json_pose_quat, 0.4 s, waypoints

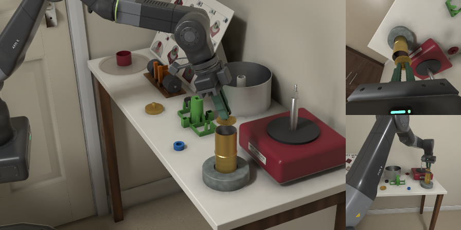R 704 -338 974, 31 -17 -94, 48 88 0, 11. Base. Camera 387 -1557 1683, 13 86 -49, 98 -18 -5
{"arm": {"position": [0.704, -0.338, 0.974], "rotation": [0.175, 0.242, 0.953, -0.043], "gripper": 0.011}, "base": [0.000, 0.000, 0.000]}

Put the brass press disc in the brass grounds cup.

{"arm": {"position": [0.700, -0.345, 0.963], "rotation": [0.174, 0.242, 0.953, -0.045], "gripper": 0.000}}
